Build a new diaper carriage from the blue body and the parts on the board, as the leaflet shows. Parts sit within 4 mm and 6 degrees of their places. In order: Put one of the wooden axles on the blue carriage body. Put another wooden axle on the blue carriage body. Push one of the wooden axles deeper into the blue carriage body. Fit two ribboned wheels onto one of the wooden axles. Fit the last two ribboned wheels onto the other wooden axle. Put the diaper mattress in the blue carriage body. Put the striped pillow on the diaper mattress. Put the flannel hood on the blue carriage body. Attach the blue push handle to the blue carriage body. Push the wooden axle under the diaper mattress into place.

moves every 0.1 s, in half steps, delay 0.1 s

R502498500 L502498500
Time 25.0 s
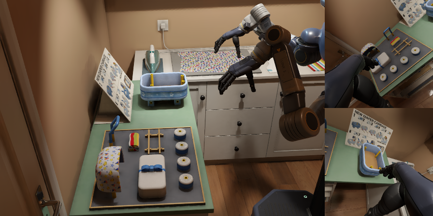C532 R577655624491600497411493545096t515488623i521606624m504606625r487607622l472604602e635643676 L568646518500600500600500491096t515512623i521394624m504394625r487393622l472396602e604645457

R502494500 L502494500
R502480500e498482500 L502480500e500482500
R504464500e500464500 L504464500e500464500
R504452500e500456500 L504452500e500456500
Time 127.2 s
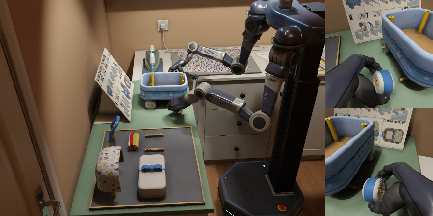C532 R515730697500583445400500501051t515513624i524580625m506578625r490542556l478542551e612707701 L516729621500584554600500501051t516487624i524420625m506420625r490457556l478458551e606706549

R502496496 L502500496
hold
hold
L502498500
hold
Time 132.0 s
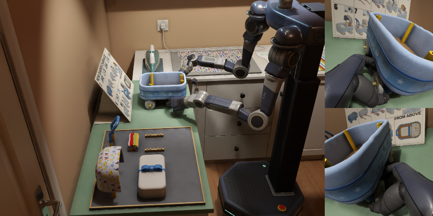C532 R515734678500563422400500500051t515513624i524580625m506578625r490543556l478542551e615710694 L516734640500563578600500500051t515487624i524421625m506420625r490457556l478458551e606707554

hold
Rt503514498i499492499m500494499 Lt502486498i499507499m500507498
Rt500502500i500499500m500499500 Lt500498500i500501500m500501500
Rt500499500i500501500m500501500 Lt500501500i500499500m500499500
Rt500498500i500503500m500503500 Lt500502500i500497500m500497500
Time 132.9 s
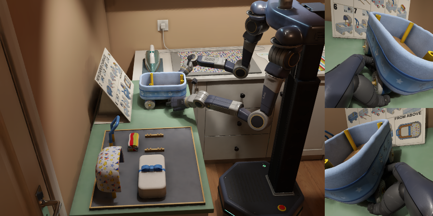C532 R515734677500563422400500500060t515509624i523584625m506584626r490542556l478542551e615710693 L516734640500563578600500500061t515491624i523416625m506416625r490457556l478459551e606707554

Ri500508499r500499507l501499504 Lt500503500i501492500r500501504l500501504
Ri501504499 Lm500499500r500503504l501501506
Rr500499505l501499503 Lr500502503
Ri501500500r500500502 Li500500499r500501503l501501504
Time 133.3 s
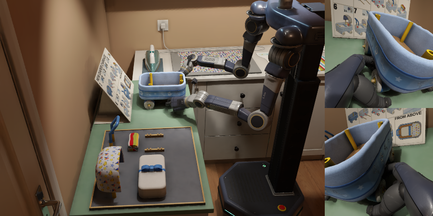C532 R515734677500563422400500500074t515503624i524595625m506590625r490541564l479540556e615710693 L516734640500563578600500500075t515497624i524405625m506410625r490460562l478461557e606707554

Ri500499500r500500502l500499503 Li500501500l500500502
Ri500498501 Li500502500r500499501
Ri500498501 Li501502500r500499501
Ri500498501 Li501502500r500499501
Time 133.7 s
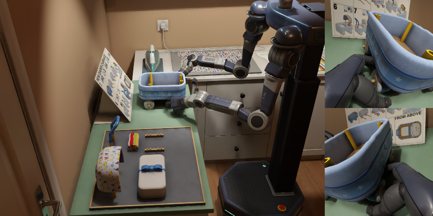C532 R515734677500563422400500500074t515503624i524594625m506590625r490540566l479539559e615710693 L516734640500563578600500500074t515497625i523407625m506410625r490461564l479461559e606707554

Ri500498500 Li501502500r500500502
Ri501498500
Rt500499500i501500500m500502500 Lt500501500i501499500m500499500
R502492518t500496500i501504500m500504500 L502492482t500504500i501495500m500496500
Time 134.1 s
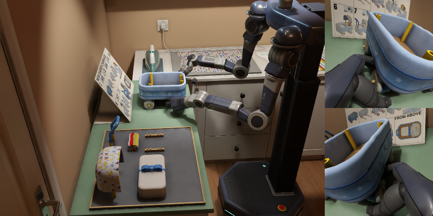C532 R515734677500563422400500500073t515503624i524591626m506590625r490540566l478539559e615710693 L516734640500563578600500500073t515497625i524410625m506410625r490460566l479461559e606707554

R503484548t500499500i500501500m500499500 L503484456t500501500i500499500m500501500e512498480
R502474574502500502500t500511500i500491500m500490500e483486542 L502478430t500490500i500511500m500510500
R500468590504500504500i499489500m500488500 L502474414498500500500i499512500m500512500
R490464584508500512500t500512500i500490500m500488500 L506468418488502500500t500489500i500512500m500512500
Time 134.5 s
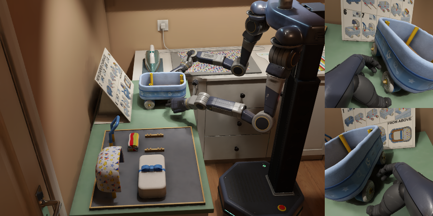C532 R515730690499563423400499500066t515506625i524588626m506587626r490540566l478539559e613708698 L516730629499563577600500501065t515494625i524414626m506414625r490460566l479461559e610707551

R478462566515500522500t500511500i500489500m500488500 L510462434476502499500t500490500i500505500m500505500
R475460551519500526500t500510500i500489500m500488500 L511460446468500499500t500497500i500505500m500505500
R473460545521502531500t500509500i500489500m500495500 L513460452466500499500t500498500i500504500m500503500
R473462543521502531500t500502500m500496500 L513462456466500499500t500501500i500501500m500501500e471478467
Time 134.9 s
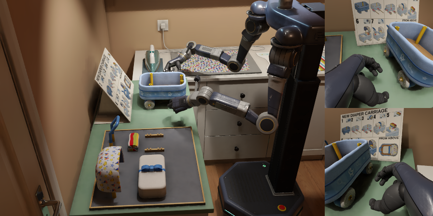C532 R511723703490570429401485499041t515518625i524576626m506573626r490540566l478539559e609705705 L517723616500574567600500500048t515484625i524421625m506422625r490460566l479461559e612706547

R473462543521500531500t500503500 L513462458466500499500t500494499i500503499m500503499r500499499
R473462541521500531500i500497499m500497499 L511468466472500499500t500497500i500501500m500501500
R473464541519502528500t501508499i499495499m500495499r500500498l501501499 L509478476480500500500t500495499i500504499m500504499
R479468536517502524500t500501500i499500500m501500500r500500499l500501501 L506486486488500500500t500501500i500500501m500499500
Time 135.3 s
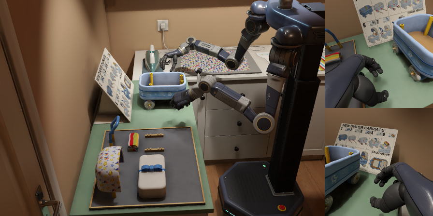C532 R503715713472576441407463495031t515523625i524569626m506569625r490540566l478539559e606703709 L520716606500588547600500501041t515481624i524425625m506425625r490460566l479461559e606702541

R485476526514500518500i500502500 Lt500501500m500499500r500500501
R492486514508500512500r500500501l500500501
Rt500499500m500501500
hold
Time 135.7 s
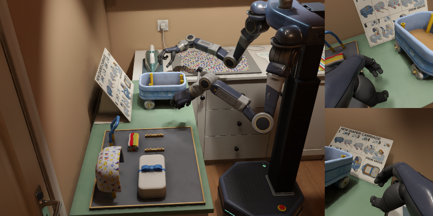C532 R499710720461577449414450491030t515524624i524569625m507569625r490540566l478539560e604701710 L520715604500591542600500501042t515481624i524425626m506425625r490459566l479461559e605701539

hold
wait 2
L497494478500492500500
L489488454498480498500
L483482440498472498500
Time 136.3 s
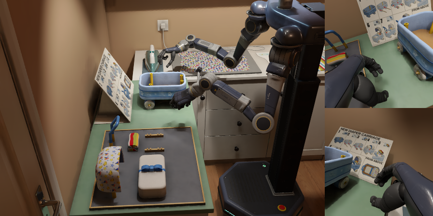C532 R499710720461577449414450491030t515524624i524569625m507569625r490540566l478539560e604701710 L519714601498591542600500505042t515482624i524425626m506425625r490459566l479461559e605701539

L482478432498468498500e496494488
L482478426498466498500e494490486
L480478426498466498500e492490488
L480480428498466498500e488490488
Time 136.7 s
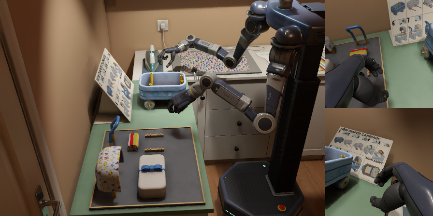C532 R499710720461577449414450491030t515524624i524569625m507569625r490540566l478539560e604701710 L515710588491591540596498526042t515482624i524425626m506425625r490459566l479461559e605700537

L480480428498466498500e484488488
L480480428496466498500e482486488
L480480428496466498500e480482488
L480482428498466498500e480482488
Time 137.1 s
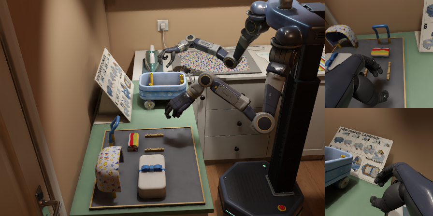C532 R499710720461577449414450491030t515524624i524569625m507569625r490540566l478539560e604701710 L509705570481592534584497554042t515482624i524425626m506425625r490459566l479461559e602698535

L478484425498466498500e480482488
L478488423498466498500e478482489
L478492421496466498500e480482490
L478496421496466498500e478482489
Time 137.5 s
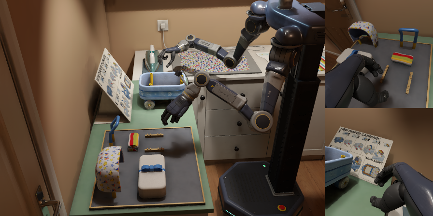C532 R499710720461577449414450491030t515524624i524569625m507569625r490540566l478539560e604701710 L504702553475593527568497574042t515482624i524425626m506425625r490459566l479461559e598694532

L476498419498466498500e478480489
L476502417498464498500e478480491
L476504417496464498500e476478493
L474508415496466500500e474478493
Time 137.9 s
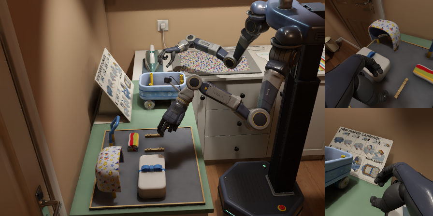C532 R499710720461577449414450491030t515524624i524569625m507569625r490540566l478539560e604701710 L498702537471594519548497587042t515482624i524425626m506425625r490459566l479461559e594690530

L474510413498466500500e474474493
L474510413498466498500
L474510413496466498500
L474512415496466498500
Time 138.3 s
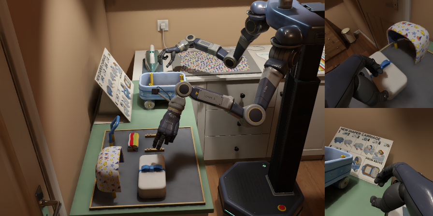C532 R499710720461577449414450491030t515524624i524569625m507569625r490540566l478539560e604701710 L491705514469595508521498598042t515482624i524425626m506425625r490459566l479461559e588684528

L476510419498468500500
L481508438498476500500
L487504458498484500500
L494500480498490500500
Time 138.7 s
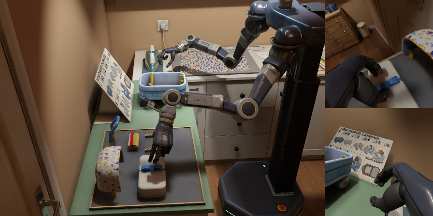C532 R499710720461577449414450491030t515524624i524569625m507569625r490540566l478539560e604701710 L487707499469595501501499600042t515482624i524425626m506425625r490459566l479461559e580677529

hold
hold
hold
hold
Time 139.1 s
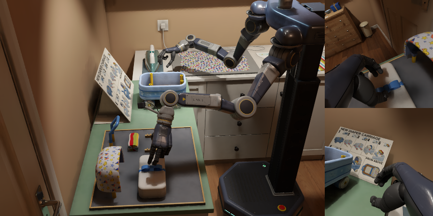C532 R499710720461577449414450491030t515524624i524569625m507569625r490540566l478539560e604701710 L486708497469595499496500600042t515482624i524425626m506425625r490459566l479461559e578675529

hold
L502500502
hold
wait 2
L500518500
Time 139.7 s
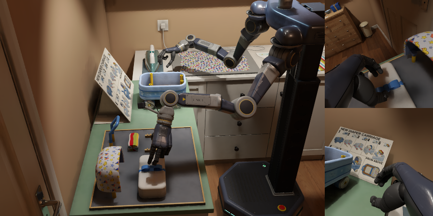C532 R499710720461577449414450491030t515524624i524569625m507569625r490540566l478539560e604701710 L486708497469595499497500600042t515482624i524425626m506425625r490459566l479461559e578675529

L498538500
L500548500e502508504
L502546500
L502536498
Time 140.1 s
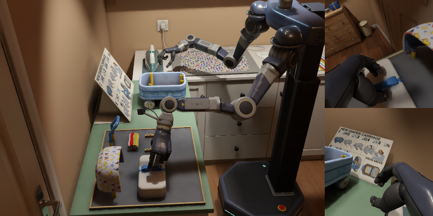C532 R499710720461577449414450491030t515524624i524569625m507569625r490540566l478539560e604701710 L485716497470595499497500600042t515482624i524425626m506425625r490459566l479461559e578676530

L502526500
L504514500
hold
hold
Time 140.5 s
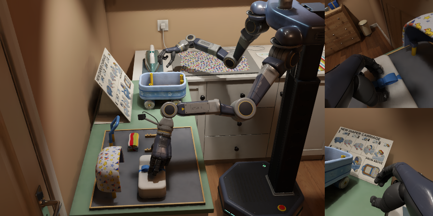C532 R499710720461577449414450491030t515524624i524569625m507569625r490540566l478539560e604701710 L485721497469595499497500600042t515482624i524425626m506425625r490459566l479461559e579678531

Lt500496500i500506499m500503500
Lt500495500i500507499m500504500
hold
Lt500496500i500504500m500504500
Lt500496500i500504500m500504500
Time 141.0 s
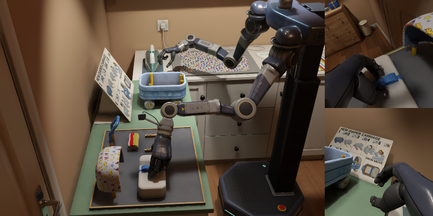C532 R499710720461577449414450491030t515524624i524569625m507569625r490540566l478539560e604701710 L485721497469595499497500600033t515477624i524431625m507427625r490459566l479461559e579678531

Li500504500
Lt500496500i500504500m500504501
Lt500496500i500504500m499504501
Lt500496500i500504500
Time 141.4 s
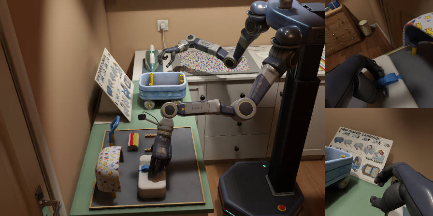C532 R499710720461577449414450491030t515524624i524569625m507569625r490540566l478539560e604701710 L485721497469595499497500600026t515474624i524436625m507431625r490459566l479461559e579678531

Lt500501500i500504500m500505500
Li500499500m500505500
Lm500505500
Lm500505500
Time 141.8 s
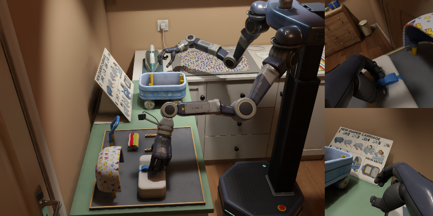C532 R499710720461577449414450491030t515524624i524569625m507569625r490540566l478539560e604701710 L485721497469595499497500600022t515473625i524438626m507434625r490459566l479461559e579678531

Lm500505500
Lm500502500
Lt500495499i499502499m499501499r500500499
Lt500490498i499504499m499503498r500500497l500500498
Lt501487497i499505499m499505498l501500497
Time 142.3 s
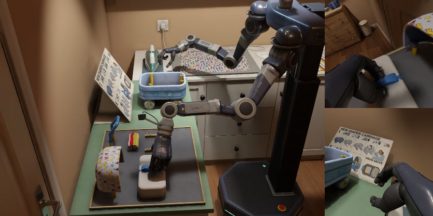C532 R499710720461577449414450491030t515524624i524569625m507569625r490540566l478539560e604701710 L485721497469595499497500600020t515473624i524437625m506438625r490459566l479461559e579678531

Lt501489497m500506498r500500497
Li499505499r499500497l501499498
Ll500500498
Lr500500497l500500498
Ll500500498
L502496502r500499497l500499498
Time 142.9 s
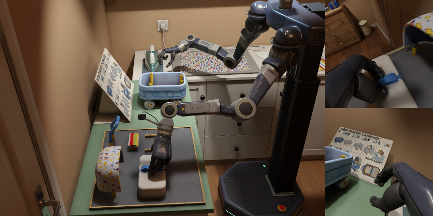C532 R499710720461577449414450491030t515524624i524569625m507569625r490540566l478539560e604701710 L485721497469595499497500600018t515471624i523438625m507438625r490460561l479460555e579678531

L502468500
L502434502500502502500t501492498r500499497l500499498
L504410518500508502500t501491498r500499498l500499498
L509408540500516500500t500492498
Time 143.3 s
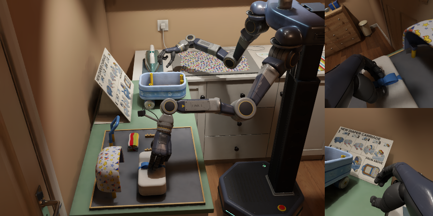C532 R499710720461577449414450491030t515524624i524569625m507569625r490540566l478539560e604701710 L485715497469595499497500600018t515471624i523438625m507438625r490459558l478459553e579677530

L513430564500526500500t500491498r499499499l500499499e510500488
L514458580500534500500t501490497e518512492
L514472588500538500500r500499499e516518500
L514472590500538500500e512514502
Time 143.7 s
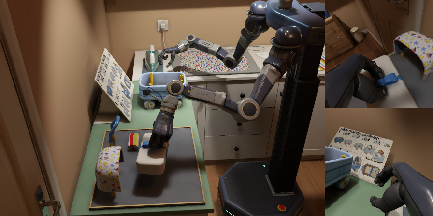C532 R499710720461577449414450491030t515524624i524569625m507569625r490540566l478539560e604701710 L487700510469595505516500599018t515471624i523438625m507438625r490458556l478458551e582678528

L514472590500538500500t501490498e506510502
L514472588500538500500e502508504
L514472588502538498500e498504506
L514472590502538498500e494500508
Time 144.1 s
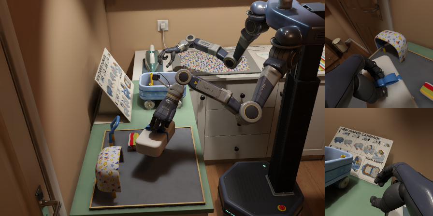C532 R499710720461577449414450491030t515524624i524569625m507569625r490540566l478539560e604701710 L490694531472595513543501590018t515471624i523438625m507438625r490457556l478458551e584681528

L512474590500536500500e492498508
L510478590500536500500e488498510
L508478588500538500500e486496510
L506478588502538500500e482492512
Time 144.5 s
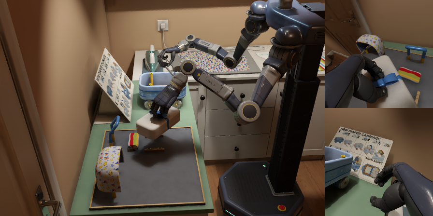C532 R499710720461577449414450491030t515524624i524569625m507569625r490540566l478539560e604701710 L492689549476595519564500577018t515471624i523438625m507438625r490457556l478458551e583681530

L506480588502536500500e480490514
L504482590500536500500e478490517
L502484590500538500500e476488519
L502486590502538500500e473488521
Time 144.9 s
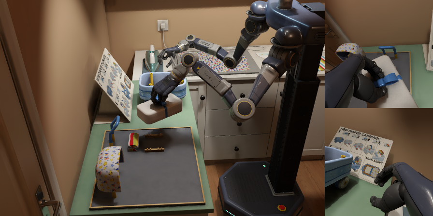C532 R499710720461577449414450491030t515524624i524569625m507569625r490540566l478539560e604701710 L493685571484595526585500553018t515471624i523438625m507438625r490457556l478458551e578679533

L502486590502536500500e473486523
L502484590500536500500e471484527
L502484592500538500500e469482529
L502486596502536500500e469480533
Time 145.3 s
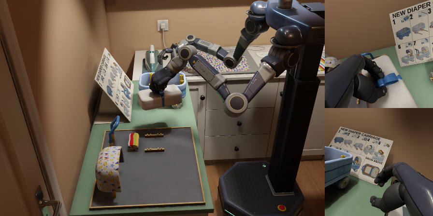C532 R499710720461577449414450491030t515524624i524569625m507569625r490540566l478539560e604701710 L493682592492595529597500526018t515471624i523438625m507438625r490457556l478458551e572676539

L502488600502530502500e467480543
L502492604500524502500e467480551
L503496608500514500500e467480559
L503498608500506500500e470480565
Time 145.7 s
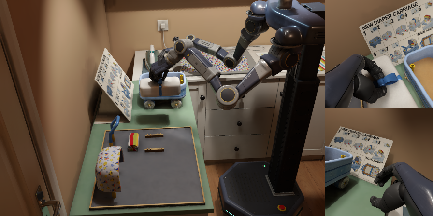C532 R499710720461577449414450491030t515524624i524569625m507569625r490540566l478539560e604701710 L493680612499595530600500504018t515471624i523438625m507438625r490457556l478458551e565671548

L504500606e474480569
L504502606e478478574
L504502606e482478578
L504500600e486474576
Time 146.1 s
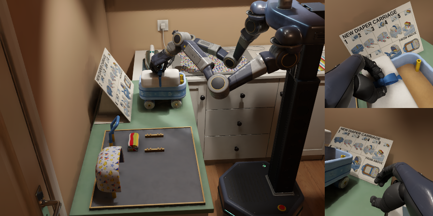C532 R499710720461577449414450491030t515524624i524569625m507569625r490540566l478539560e604701710 L493681639501595530600499500018t515471624i523438625m507438625r490457556l478458551e559666563

L504500578
L505498552
L503498524
hold
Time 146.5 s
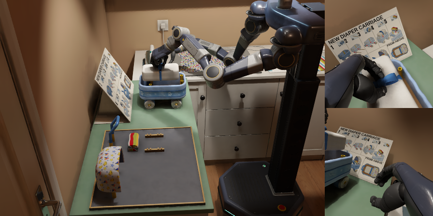C532 R499710720461577449414450492030t515524624i524569625m507569625r490540566l478539560e604701710 L493682658501595530600499500018t515471624i523438625m507438625r490457556l478458551e557662577

hold
hold
hold
hold
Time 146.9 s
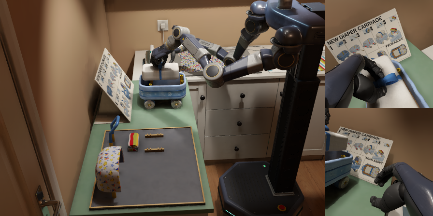C532 R499710720461577449414450491030t515524624i524569625m507569625r490540566l478539560e604701710 L493681658500595530600500500018t515471624i523438625m507438625r490457556l478458551e557662578

hold
hold
hold
L502522496502502500500
L502550496504504502500t500490497i500505498m499504499
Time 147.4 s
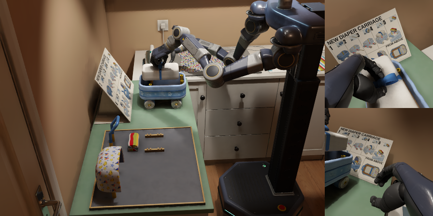C532 R499710720461577449414450491030t515524624i524569625m507569625r490540566l478539560e604701710 L493681658500595530600500500018t515471624i523438625m507438625r490457556l478458551e557662578

L502566498504502502500
L504570498
L504566498
L502556498e510520496
